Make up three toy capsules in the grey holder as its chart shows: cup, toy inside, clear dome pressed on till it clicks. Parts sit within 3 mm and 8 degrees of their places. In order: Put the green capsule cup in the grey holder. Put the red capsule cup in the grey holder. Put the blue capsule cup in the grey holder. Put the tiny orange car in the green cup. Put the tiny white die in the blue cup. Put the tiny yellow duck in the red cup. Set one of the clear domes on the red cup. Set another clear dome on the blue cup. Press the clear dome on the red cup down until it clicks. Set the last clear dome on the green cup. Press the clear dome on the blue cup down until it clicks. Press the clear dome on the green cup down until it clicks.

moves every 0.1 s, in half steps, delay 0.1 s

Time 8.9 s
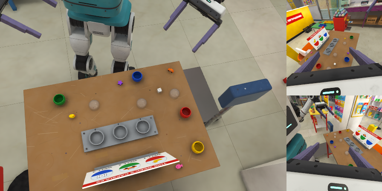C565 R435651384585550483477507403128e343673432 L551657377441551437428502569128e586674474

hold
B505500504
B518500514
B532501524
B537501528
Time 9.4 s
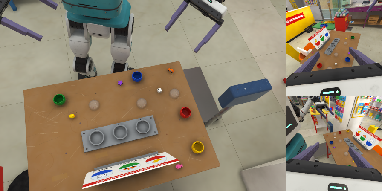C565 R438651376586550486481507402128e344673420 L554657373443551435425502566128e585674471

B530501523
L501498504 B514500511
L500498506
hold
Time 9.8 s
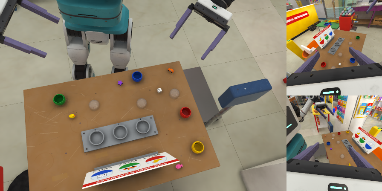C565 R442651367586550491485507401128e345673407 L557657369446551433423501563128e584674468

hold
hold
hold
hold
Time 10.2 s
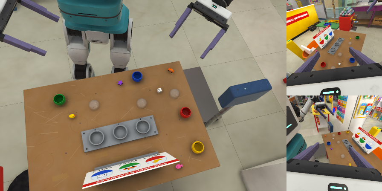C565 R441651367586550490485507401128e345673408 L557657369446551433423501563128e584674469

hold
L499502496499500497500
L501502490496502494500
L501502484492502493500
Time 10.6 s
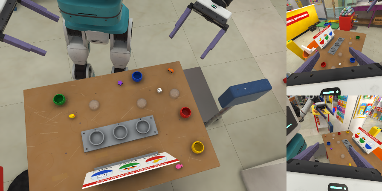C565 R441651367586550490485507401128e345673408 L557658368447551432423504564128e584674468

L502504475489502488500
L500506468484504484500
L500506462482506479500
L500506456477506473500e500510481
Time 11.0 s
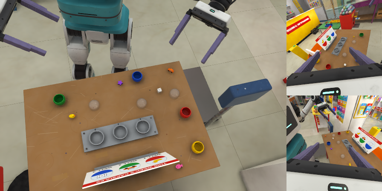C565 R441651367586550490485507401128e345673408 L558659361450549428427520565128e585675466

L498504451474506470500e499514478
L495502446471508467500e501510479
L492500441467510461500e502508475
L489496437463512454500e503510473
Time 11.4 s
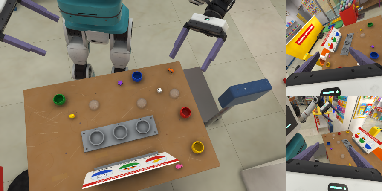C565 R441651367586550490485507401128e345673408 L556659349458544421440552561128e585677461

L485490438460512449500e503508472
L479484438457514446500e501508471
L470476439453516440500e500508468
L461468441448516434500e501508466
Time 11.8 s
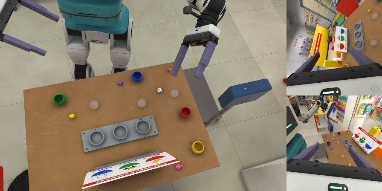C565 R441651367586550490485507401128e345673408 L552656335465533412477588542128e586679454

L451460446445516431500e501506465
L439452454441518425500e501504465
L427444467436518422500e501502466
L412436479432518418500e500502462
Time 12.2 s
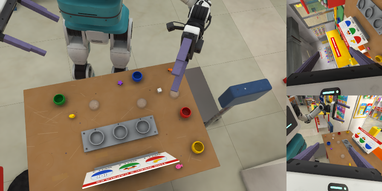C565 R441651367586550490485507401128e345673408 L538646325465511407534594498128e586679446

L399432494427518416500e501500460
L386430513420516416500e502498463
L375432532416516417500e502494463
L373438550412514418500e503490465
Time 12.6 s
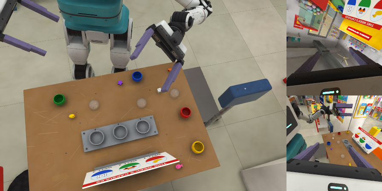C565 R441651367586550490485507401128e345673408 L514631327451482414577538449128e586679437

L398452548410510430500
L432466539417508447500
L453472539424510458500
L454482550426514463500
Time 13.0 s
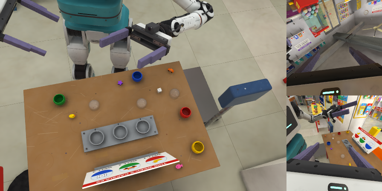C565 R441651367586550490485507401128e345673408 L495622338431457442572458445128e587676432

L444494568428518463500e501492479
L435502586429526461500e497496472
L430512601431534460500e496492463
L434534604435536455500e496490461
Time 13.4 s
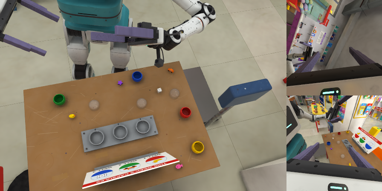C565 R441651367586550490485507401128e345673408 L483622355412458477548420464128e587675426

L445560595441536451500e494488460
L459588579449534445500e494484460
L476610559453530440500e496482461
L492620544456526437500e496480461
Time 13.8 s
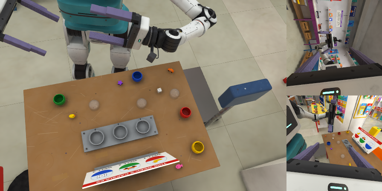C565 R441651367586550490485507401128e345673408 L473641372401495512505400496128e586672417

L503618530456524435500e495476458
L509606522457522439500e495470458
L517594512458518444500e496468463
L526584498459514446500e497468465
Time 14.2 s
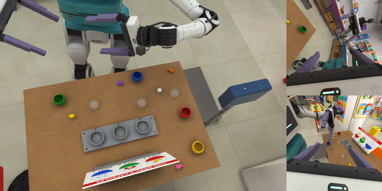C565 R441651367586550490485507401128e345673408 L475665377413545521462413531128e585666409

L535570484460510449500e496468467
L545560473463508452500e495466471
L549548466467504455500e496468475
L551536460468502458500e497470478
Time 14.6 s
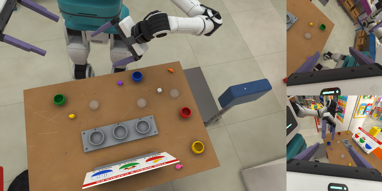C565 R441651367586550490485507401128e345673408 L486680371441580505435449557128e584659403

L550524458470500463500e497472482
L549514460473498466500e497474484
L547508461475498468500e498476487
L542502463477496473500e496478488
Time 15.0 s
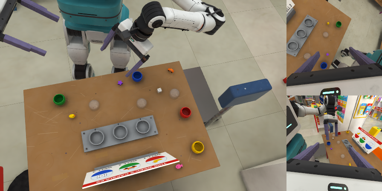C565 R441651367586550490485507401128e345673408 L496682363461591489426476563128e584653399

L538498468482496477500e499480491
L532496473485496480500
L527494477486496485500
L520494484489498488500
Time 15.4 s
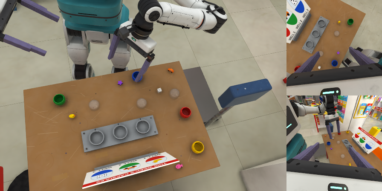C565 R441651367586550490485507401128e345673408 L503682356475594476422495563128e583650397

L514496490494498492500
L506498494
hold
hold
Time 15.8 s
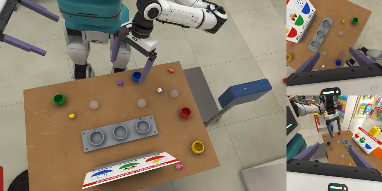C565 R441651367586550490485507401128e345673408 L505681355479594473422500562128e583649397

R497526489501510504460 L524512491497492501460
R494556475499520508460 L550524483495484503460
R492572468501528511460 L571532475494476504460
R489578463502532513500 L582538468494468504500
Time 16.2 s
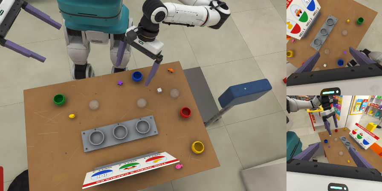C565 R440661363581554479471506404125e343675413 L515686351480593469415500553118e589649407

R488580460502534513460 L587538466492466504460
R488576460502534513465 L589536468491466503471
R487574458504534514500 L586536470491464501500
R487574456504534512500 L584536469491464501500
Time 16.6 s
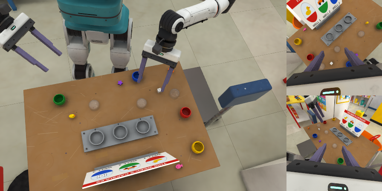C565 R438679353568563461447504415068e342677418 L534694344488590459404500528080e596644423

R486574460504536512500 L584538469491464501500
R488572466506536513500 L585538472491464501500
R487572475509534511500 L585540472491464501500
R486576478509534511500 L586546470492466499500
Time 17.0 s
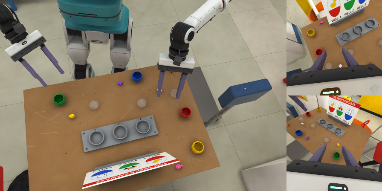C565 R435695346550570449427503432068e347683418 L553703337499587451400499501067e598640431

R485580480507534511500 L584550471492466499500
R487580481507534511500 L578552474492468499500
R489570484508528509500 L564546479492474497500
R491554484506522506500 L545536485495482496500
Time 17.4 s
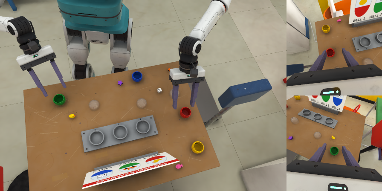C565 R433712342531576444412500452068e354691418 L570714332512584448403499477067e598641431

R494530492503512503500 L523518493
R499510497 L506506500500498500500
hold
hold
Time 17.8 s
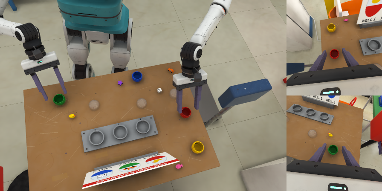C565 R432716341527578443410500457068e356692418 L573716331514584447404500474067e598642431

R503516497
R504532495
R506536496
R506530496
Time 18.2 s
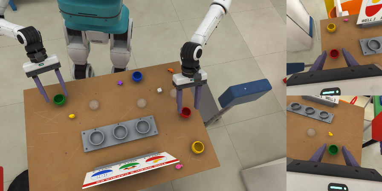C565 R433722340527578443410500457068e356694420 L573716331514584447404500474067e598642431

R505522497
R503516499
hold
hold
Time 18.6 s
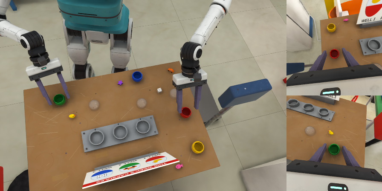C565 R433725339527578443410500457068e357695421 L573716331514584447404500474067e598642431

R499500502500500500476
hold
hold
hold
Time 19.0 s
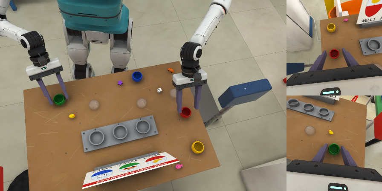C565 R433725339527578443410500457047e357695421 L573716331514584447404500474067e598642431

hold
hold
R506476496
R516452491
R538442481500496500500
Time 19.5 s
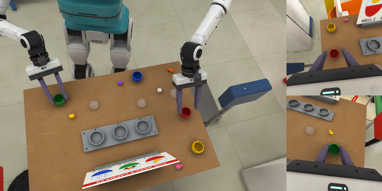C565 R434722339527577443410500457046e359694417 L573716331514584447404500474067e598642431

R558444471502492501500
R574454461500488500500
R584466458500486500500 L501500498
R588476458500486500500
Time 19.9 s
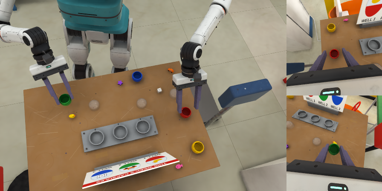C565 R448711332531578445413500450046e372692402 L573716331514584447404500474067e598642431

R590484456500486500500
R589492454498486499500
R591498455499486497500e573484463
R590504456501486498500e573484470
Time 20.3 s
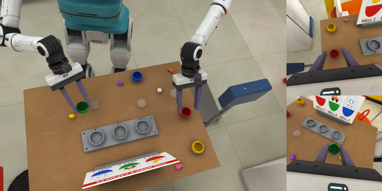C565 R468708322536578449419500441046e388688391 L573716331514584447404500474067e598642430

R589508456498486499500
R589514456498488499500
R586520457498488499500
R579528459499488497500
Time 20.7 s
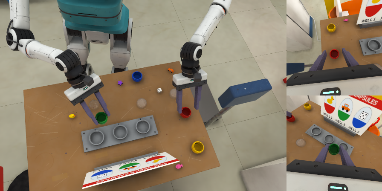C565 R488710312541578454426500433046e404681384 L573716331514584447404500474067e598642430

R571534465499490497500
R551536475498494499500e540472488
R531532483e516476489
R512520489
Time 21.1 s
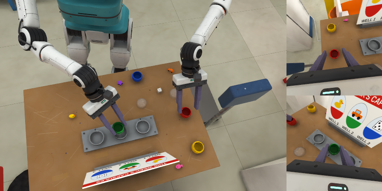C565 R502718305544578456430499429046e414675382 L573716331514584447404500474067e598642430

hold
hold
hold
R497512501 L501518498
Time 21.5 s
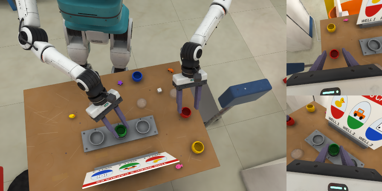C565 R503719305545578456430500429046e414675382 L573716331514584447404500474067e598642431

R496524501 L504536495
R498524499 L504538493
R500514500 L504530495
R499506502 L503524499
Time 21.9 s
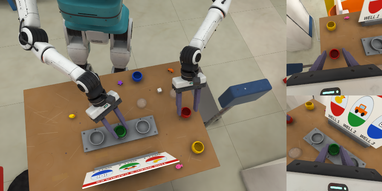C565 R502723305545578456430500429046e414677383 L573723329514584447403500474067e597645429

L503516499
L500508500
hold
hold
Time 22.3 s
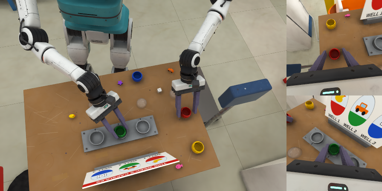C565 R502723305545578456430500429046e414677383 L574726329514584447404500474067e597646428

R500500500500500500521 L500500500500498500477
hold
hold
hold
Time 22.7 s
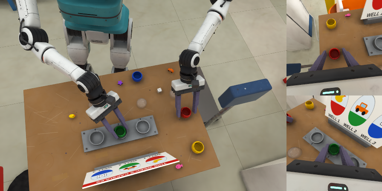C565 R502723305545578456430500429047e414677383 L574726330515584447404500473057e597646428

hold
hold
hold
hold
R501476503 L494478498
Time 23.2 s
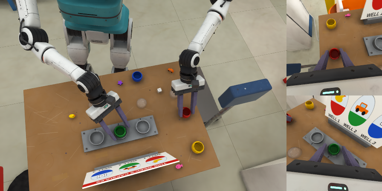C565 R502723305545578456430500429067e414677383 L574726329515584447404500473047e597646428

R503454511500498500500 L487454496500502500500
R510452539500492500500 L465446486500508500500
R516464571502484501500 L442450478500512500500e494510475
R523478590502476501500 L423460472500516500500e488520460
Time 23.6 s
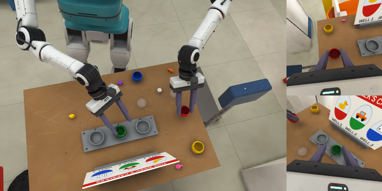C565 R504714314547578459435500424067e411677382 L566715327512584447402500478047e597646426

R525488597501472503500 L414474467500520500500e483526450
R525498601503470503500 L410488466500520500500e478534446
R525502601504468501500 L410494466500520500500
R523506601501468503500 L410502468500520500500
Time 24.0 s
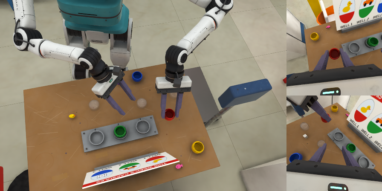C565 R510712336554579471453500412067e407680384 L546712319504584446400500493047e592654414

R523510602501468503500 L411512468498520499500
R523512601503468503500 L417520470498518499500
R522514598503468503500 L429526474499514502500
R523516596502470501500e506518515 L449528481499508502500
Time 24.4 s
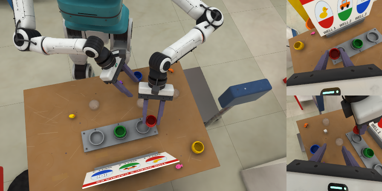C565 R515715358558580485475500403067e406683386 L528715313496584445400500507047e584661403

R519518589502474501500e508520515 L470526490
R516516573501480503500 L485516495
R512514553501486503500 L496506499500500500500
R508508528500492500500
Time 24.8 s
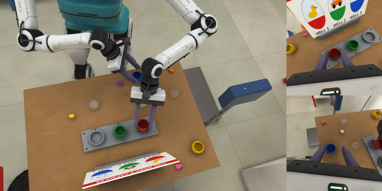C565 R518718374558581494491500400067e408686388 L524719311496584445400500508047e581664400

hold
hold
hold
hold
R503512499 L500512500
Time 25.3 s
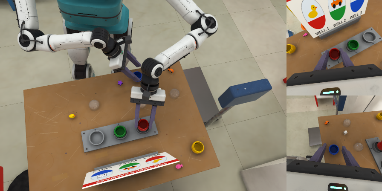C565 R518719375559581495492500400067e408687389 L524719311496584445400500508047e581664401

R504522499 L502522501
R504524499 L502522501
R504522499 L500516500
R503518499
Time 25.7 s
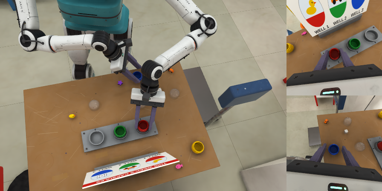C565 R519724375559581495492500400067e408688390 L524723311496584445400500508047e581666401

R503510499
R500504500
R500502500
hold
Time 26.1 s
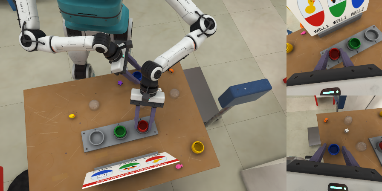C565 R520725375559581495492500400067e408688390 L524724311496584445400500508047e580666401

R500500500500500500477 L500500500500500500521
hold
hold
hold
hold
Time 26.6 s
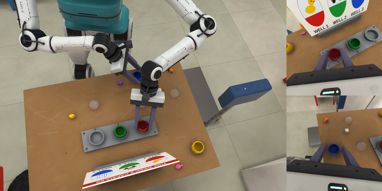C565 R520725375559581495492500400055e408689390 L524724311496584445400500508067e580666401

hold
hold
hold
R496474492 L503474503
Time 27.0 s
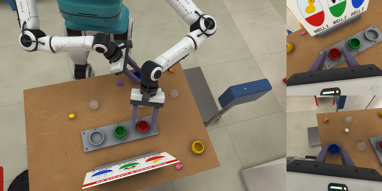C565 R520725375559581495492500400047e408689390 L524724311496584445400500508068e580666401

R489448482500502500500 L508452513
R477440456500510500500 L521452543500506500500
R464444431500518500500 L533466572500510500470
R456456418502524501500 L542478588498514499500
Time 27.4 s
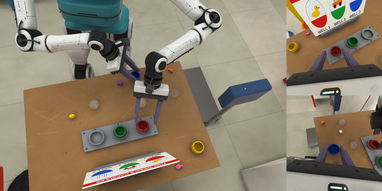C565 R515713366558581491485500401047e406683386 L529714320494583445401500511068e588659409

R452470410500526500500e477484488 L543488592498516499500
R449480405500526500500e477488492 L543496592500516500500
R446486402500526500500e478486490 L545500591499518502500
R446494402500528500500e480486491 L552504589499518502500
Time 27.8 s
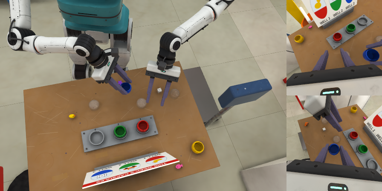C565 R503708345555581480465501406047e400680383 L539713341487582445403500524038e598641431

R448498403499528502500e484488492 L556506586500518500500
R448502403497528501500 L559508583500520500500
R448508404498528499500 L557510580499518502500e478404573
R456510422500522500500 L547508568499514502500e477424551
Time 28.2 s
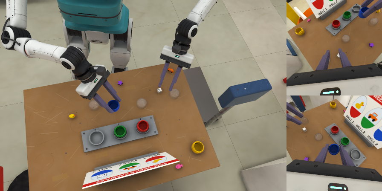C565 R492708323550581469446501416047e397677382 L551714360479582447407500537038e596618450

R468510439500516500500 L532506555500510500500e477436524
R472512446498514499500 L523508550500510500500e476436503
R472514451497514501500 L521508549500508500500e480454508
R475516456499514502500 L520508547499506497500e489496545
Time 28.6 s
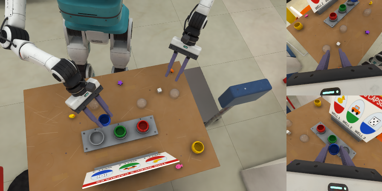C565 R485711311546581463437500422047e397675381 L558716371475581448410500543038e591605454

R478516459500512500500 L514508547500508500500e494524568
R478516459498510499500 L509508547500508500500e491528571
R479520461498508499500 L506508551500508500500e486524567
R481530468500506500500 L503512554500508500500e483522564
